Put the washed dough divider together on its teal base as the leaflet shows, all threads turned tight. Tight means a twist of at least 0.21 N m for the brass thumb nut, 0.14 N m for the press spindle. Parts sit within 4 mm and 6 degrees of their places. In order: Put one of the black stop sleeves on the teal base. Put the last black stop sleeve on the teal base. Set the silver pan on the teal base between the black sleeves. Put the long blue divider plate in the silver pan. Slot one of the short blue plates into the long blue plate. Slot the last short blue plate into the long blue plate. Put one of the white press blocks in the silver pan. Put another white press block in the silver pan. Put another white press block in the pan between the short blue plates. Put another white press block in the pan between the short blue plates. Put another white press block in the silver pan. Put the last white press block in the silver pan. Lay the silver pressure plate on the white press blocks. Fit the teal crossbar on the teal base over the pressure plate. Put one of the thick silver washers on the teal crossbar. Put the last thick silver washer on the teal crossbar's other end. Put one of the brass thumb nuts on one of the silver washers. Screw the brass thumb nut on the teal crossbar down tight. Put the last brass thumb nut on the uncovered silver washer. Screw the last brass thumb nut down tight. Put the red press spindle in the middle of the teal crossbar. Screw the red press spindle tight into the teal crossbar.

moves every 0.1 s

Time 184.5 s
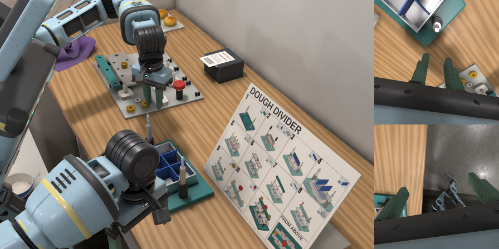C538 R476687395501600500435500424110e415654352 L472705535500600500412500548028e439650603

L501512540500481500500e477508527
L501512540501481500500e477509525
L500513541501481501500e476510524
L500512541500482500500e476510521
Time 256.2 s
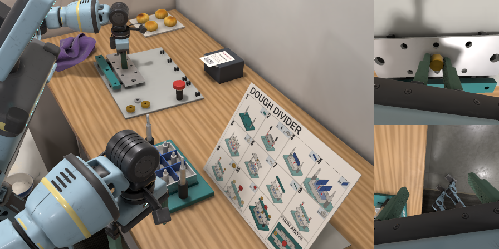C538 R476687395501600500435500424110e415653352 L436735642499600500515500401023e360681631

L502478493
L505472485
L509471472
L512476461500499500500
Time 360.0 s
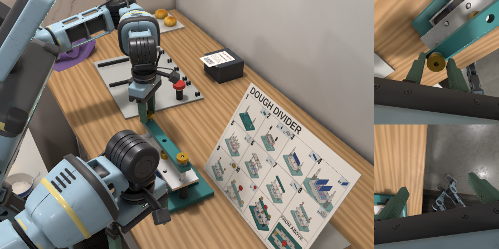C538 R476687395501600500435500424110e415653352 L468706520500600500469500405039e447656594

L500500500500448501500
L500501500500448500500e498492500
L500500500500447500500
L500499500500448500500
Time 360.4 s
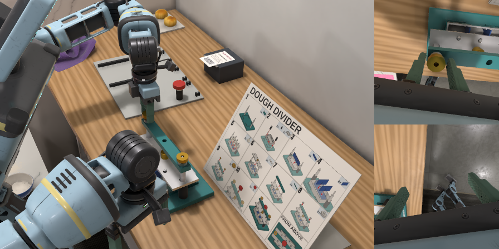C538 R476687395501600500435500424110e415654352 L468706520500600501546501411039e447653594

L500499499500448500500
L500500500500448500500e498492500
L500501500500459500500
L500500500500480500500
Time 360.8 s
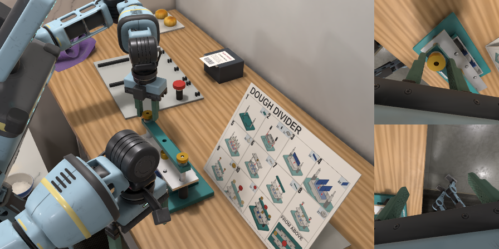C538 R476687395501600500435500424110e415654352 L468706520500600501593500463039e446650594

hold
hold
L500500500500500500461
hold
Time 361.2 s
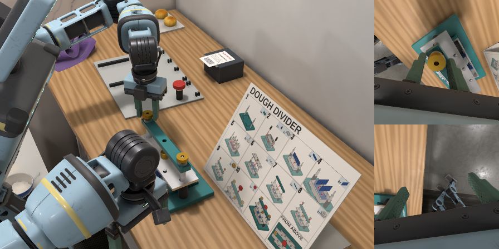C538 R476687395501600500435500424110e415654352 L468706520500600501595500467034e446650594

hold
hold
L500500500500504500500
L500500500500522500500
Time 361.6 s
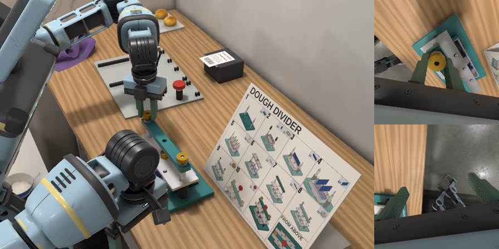C538 R476687395501600500435500424110e415654352 L468706520500600501594501465029e446651594

L500501500500541500500
L500501500500551500500e501505501
L500501500500553500500
L500501500500553500500
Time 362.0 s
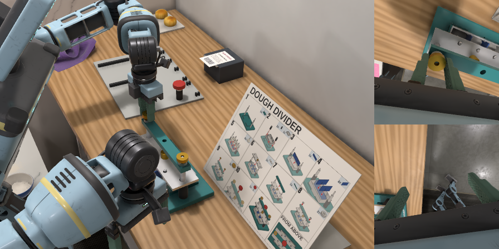C538 R476687395501600500435500424110e415653352 L468706520500600501550501414029e447653594

L500501500500552500500
L500501500500552500500e501505500
L500501500500553500500
L500501500500552500500
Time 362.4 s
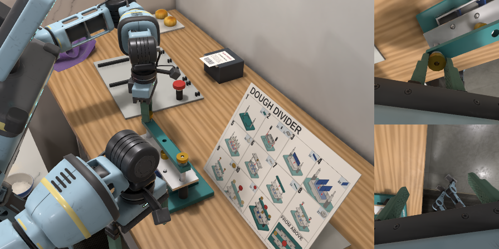C538 R476687395501600500435500424110e415653352 L468706520500600501475501403029e447656594

L500501500500552500500e501505500
L500501500500553500500
L500501500500553500500
L500501499500553500500e501505500
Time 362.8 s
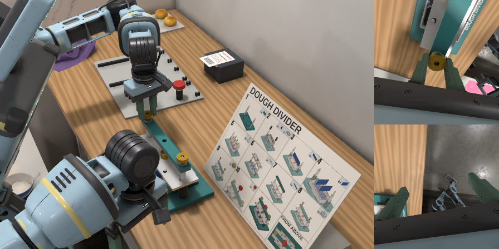C538 R476687395501600500435500424110e415653352 L468706520500600501414501449029e448659594

L500501499500552500500
L500501499500552501500
L500501499500553501500e501504500
L500501499500553500500
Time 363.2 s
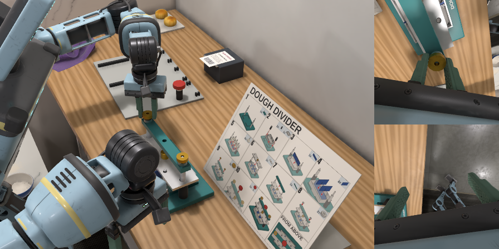C538 R476687395501600500435500424110e415653352 L468706520500600501403500524029e448660594

L500501499500553500500
L500501499500553501500
L499501499500553501500e501503499
L499501499500553500500
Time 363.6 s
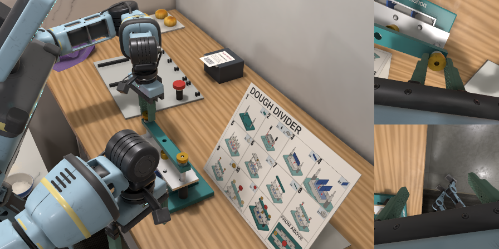C538 R476687395501600500435500424110e415653352 L468706520500600501449499586029e449662594

L499501499500552500500
L499501499500553501500
L499501500500553500500e500502500
L499501500500552500500
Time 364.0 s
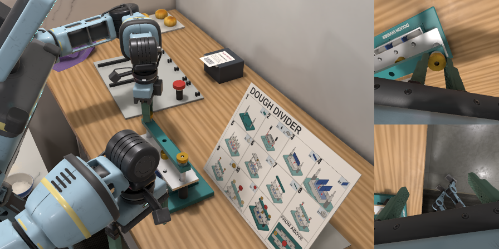C538 R476687395501600500435500424110e415653352 L468706520500600501524499597029e449664594

L499502500500552500500
L499502500500553500500
L499502500500550501500
L499502500500531500500e500501500
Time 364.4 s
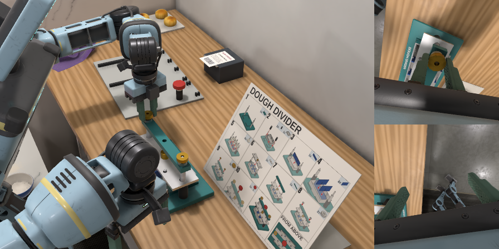C538 R476687395501600500435500424110e415653352 L468706520500600501584499554029e449667593

hold
hold
hold
L500501500500500500510
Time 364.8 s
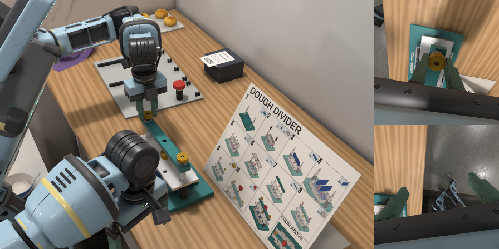C538 R476687395501600500435500424110e415653352 L468706520500600501589499545029e449666593

hold
L500501500
hold
L500500501500488500500
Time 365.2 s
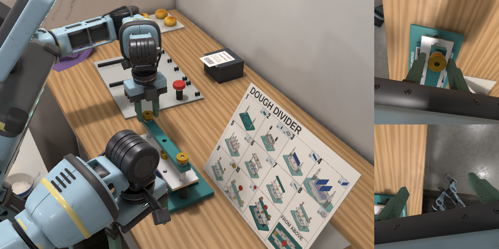C538 R476687395501600500435500424110e415653352 L468706520500600501589500547039e449666593

L500500501500467500500
L500500500500452500500
L500499500500447500500e499493501
L500499500500447500500
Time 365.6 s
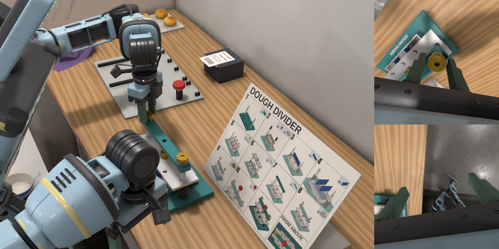C538 R476687395501600500435500424110e415653352 L468706520500600501538499592039e449665594

L500500500500447500500
L500500499500447500500
L500500500500447500500e499494501
L500500500500447500500
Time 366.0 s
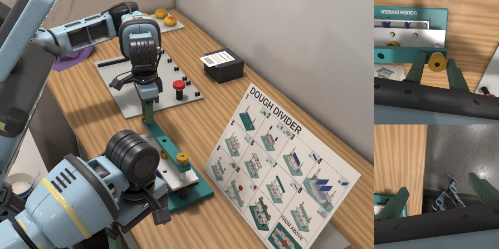C538 R476687395501600500435500424110e415653352 L468706520500600501461499592039e449663594

L500500500500447500500
L500500500500448500500e499495501
L500500500500448500500
L500500500500448500500
